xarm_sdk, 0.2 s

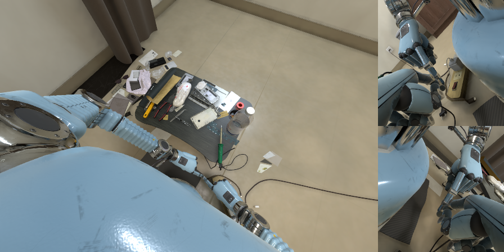R 301 -124 182, 8 -10 -99, 30 95 -7, 0, tips 34 119 86, 32 166 127, 6 63 69, -9 58 62, -21 58 56. L 322 44 181, 14 7 -99, -7 100 6, 0, tips 34 -119 86, 32 -166 127, 6 -62 69, -9 -58 63, -21 -58 57. Camera 277 29 925, 31 19 -93, 52 -86 0
right.set_servo_cartesian([300.9, -123.9, 182.3, -175.8, 6.2, 162.9])
right.set_gripper_position(0)
right.move_thumb(34.2, 119.3, 85.6)
right.move_index(32.1, 165.7, 126.9)
right.move_middle(6.0, 62.6, 69.2)
right.move_ring(-9.2, 58.0, 62.3)
right.move_little(-21.1, 57.8, 56.3)
left.set_servo_cartesian([321.9, 44.2, 180.7, 176.7, 8.1, -176.6])
left.set_gripper_position(0)
left.move_thumb(34.1, -119.1, 85.8)
left.move_index(31.9, -166.5, 127.1)
left.move_middle(5.9, -62.1, 68.5)
left.move_ring(-9.0, -58.3, 62.7)
left.move_little(-21.1, -58.1, 56.8)

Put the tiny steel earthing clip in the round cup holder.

right.set_servo_cartesian([301.3, -122.5, 185.0, -176.0, 6.2, 162.8])
right.move_thumb(34.0, 119.1, 86.2)
right.move_index(33.0, 171.0, 123.7)
right.move_middle(6.0, 62.7, 68.5)
right.move_ring(-9.6, 57.9, 63.2)
right.move_little(-20.4, 57.9, 56.0)
left.set_servo_cartesian([321.2, 41.3, 184.4, 177.2, 7.9, -176.5])
left.move_thumb(33.9, -118.5, 85.1)
left.move_index(32.9, -174.3, 122.2)
left.move_middle(5.9, -62.1, 68.4)
left.move_ring(-9.2, -58.5, 62.3)
left.move_little(-20.5, -58.0, 56.9)
